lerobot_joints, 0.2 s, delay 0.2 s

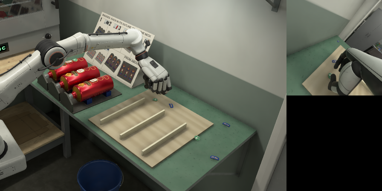R joints -2 55 44 -62 83 58, 858 -91 49, 2 -1 -100, 36 -93 2, 11, tips 24 44 155, 25 90 157, 8 61 105, -14 57 94, -30 56 85. Torso joints 467. Base. Camera -87 -1138 949, 53 65 -55, 80 -60 7
{"j1.pos": -2.3, "j2.pos": 55.0, "j3.pos": 44.5, "j4.pos": -62.0, "j5.pos": 83.4, "j6.pos": 57.6, "grip.pos": 8, "thumb_x.pos": 24.0, "thumb_y.pos": 43.5, "thumb_z.pos": 154.5, "index_x.pos": 24.8, "index_y.pos": 89.9, "index_z.pos": 156.5, "middle_x.pos": 8.5, "middle_y.pos": 61.5, "middle_z.pos": 105.2, "ring_x.pos": -13.9, "ring_y.pos": 56.9, "ring_z.pos": 94.1, "little_x.pos": -30.3, "little_y.pos": 55.6, "little_z.pos": 84.8, "t1.pos": 466.6, "forward.pos": 0.0, "left.pos": 0.0, "turn_left.pos": 0.0}

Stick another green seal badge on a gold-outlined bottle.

{"j1.pos": -3.0, "j2.pos": 57.0, "j3.pos": 41.4, "j4.pos": -65.3, "j5.pos": 90.8, "j6.pos": 58.9, "grip.pos": 14, "thumb_x.pos": 24.0, "thumb_y.pos": 38.1, "thumb_z.pos": 154.9, "index_x.pos": 23.8, "index_y.pos": 95.4, "index_z.pos": 156.5, "middle_x.pos": 8.3, "middle_y.pos": 61.4, "middle_z.pos": 105.3, "ring_x.pos": -14.0, "ring_y.pos": 56.9, "ring_z.pos": 94.2, "little_x.pos": -29.6, "little_y.pos": 55.7, "little_z.pos": 84.2, "t1.pos": 466.6, "forward.pos": -0.1, "left.pos": 0.1, "turn_left.pos": 0.0}
